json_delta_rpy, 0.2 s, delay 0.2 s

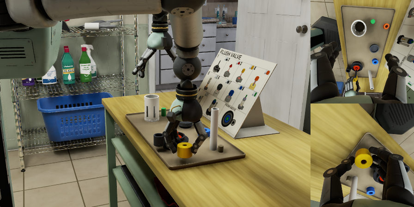R 480 -78 56, 0 0 -100, -81 59 0, 40, tips 0 -27 144, 23 25 146, 0 31 147, -23 25 146. L 456 261 206, 0 0 -100, 98 18 0, 119, tips 0 69 145, 23 -67 147, 0 -67 147, -23 -103 129. Base. Camera 269 -998 469, 13 95 -29, 99 -13 -1

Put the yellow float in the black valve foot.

{"right": {"position": {"x": -3.1, "y": 29.5, "z": 36.5}, "rotation": {"roll": 0.5, "pitch": -0.1, "yaw": 0.0}, "grip": 0.20, "thumb": {"thumb_x": 0.0, "thumb_y": -3.0, "thumb_z": 1.3}, "middle": {"middle_x": 0.0, "middle_y": 1.6, "middle_z": 0.1}}, "left": {"position": {"x": 26.5, "y": 19.0, "z": -24.9}, "rotation": {"roll": 0.1, "pitch": 0.4, "yaw": -11.1}, "grip": 0.73, "thumb": {"thumb_x": 0.0, "thumb_y": -2.8, "thumb_z": 0.8}, "index": {"index_x": 0.0, "index_y": 7.0, "index_z": 0.7}, "middle": {"middle_x": 0.0, "middle_y": 7.1, "middle_z": 0.7}}}
